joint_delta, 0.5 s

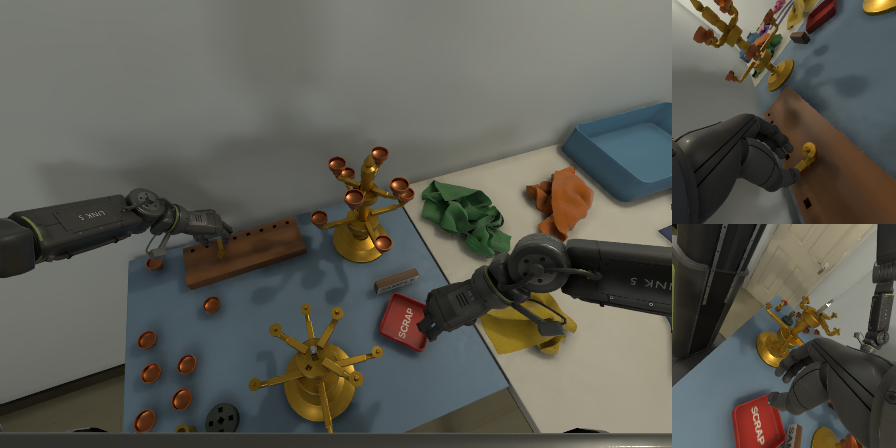R joints 78 71 -114 128 -81 42 116, 293 -181 182, 0 0 -100, -26 97 0, 20, tips 13 23 105, 20 56 105, 5 56 106, -8 34 55, -18 33 50. L joints 66 49 -108 65 -40 32 86, 542 294 73, 13 5 -99, -34 94 1, 20, tips 13 -23 105, 20 -55 105, 5 -56 106, -9 -34 55, -18 -33 50. Torso joints 870. Base. Head 0 54. Camera 126 0 730, 58 0 -81, 0 -100 0

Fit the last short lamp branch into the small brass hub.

R500500500500500500500501t500500500i500500500m500500500r500500500l500500500 L473478515465512499480501t500500500m500500500r500500500l501500499 B500500500 E501500
